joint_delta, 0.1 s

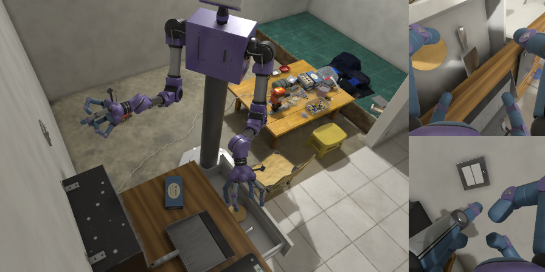R joints 21 -8 103 -46 -44 -160, 781 -345 449, 86 -49 10, -17 -48 -86, 14, tips 0 0 179, 34 0 132, 0 34 132, -34 0 132. L joints 18 10 100 16 -98 -70, 699 423 179, 56 39 -73, -3 89 46, 152, tips 0 86 179, 87 0 179, 0 -86 179, -86 0 179. Camera 1441 464 1443, -62 -22 -75, -39 92 5

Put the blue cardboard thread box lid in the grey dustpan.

R500500500500500500501t500499500m500499500r500500500 L551506499646348534499t500499500i500499501m500501500r501500500
